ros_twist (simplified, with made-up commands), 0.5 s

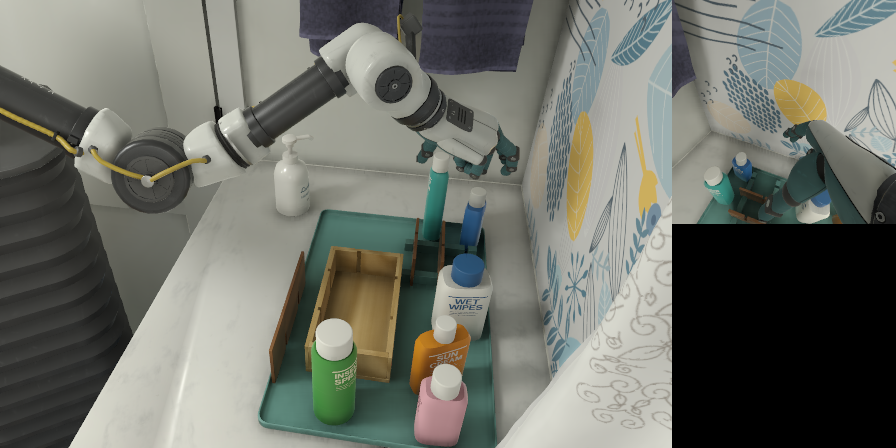R 659 -450 241, 30 32 -90, 79 -61 5, 96, tips 15 -12 123, 24 105 124, 6 106 125, -10 40 66, -22 39 60. Base. Camera 188 -989 674, 35 70 -62, 90 -44 1

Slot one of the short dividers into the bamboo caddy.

twist: {linear: {x: 0.018, y: 0.051, z: -0.001}, angular: {x: 0.02, y: 0.08, z: 0.07}}
gripper: {position: 0.096}
thumb: {thumb_x: 0.000, thumb_y: 0.000, thumb_z: 0.000}
index: {index_x: 0.000, index_y: 0.000, index_z: 0.000}
middle: {middle_x: 0.000, middle_y: 0.000, middle_z: 0.000}
ring: {ring_x: 0.000, ring_y: 0.000, ring_z: 0.000}
little: {little_x: 0.000, little_y: 0.000, little_z: 0.000}
cmd_vel: {linear: {x: 0.000, y: 0.000}, angular: {z: 0.000}}
